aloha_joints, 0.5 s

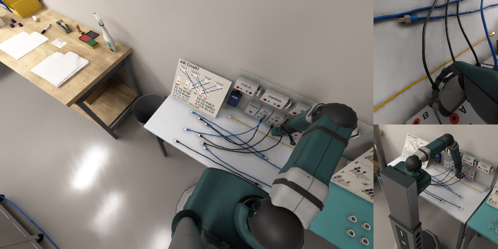R joints 9 77 80 4 -115, 636 -128 905, 41 -62 -67, 0 74 -68, 3, tips 15 34 106, 20 58 107, 6 46 62. Torso joints 915. Base. Camera -6 204 1846, 38 22 -90, 50 -86 0
[0.155, 1.344, 1.394, 0.072, -1.999, 0.03, 0.015, 0.034, 0.106, 0.020, 0.058, 0.107, 0.006, 0.046, 0.062, 0.915, 0.000, 0.000, 0.000]

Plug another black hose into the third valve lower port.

[0.153, 1.356, 1.379, 0.033, -1.970, 0.00, 0.016, 0.039, 0.104, 0.020, 0.051, 0.104, 0.006, 0.046, 0.063, 0.915, 0.000, 0.000, 0.000]
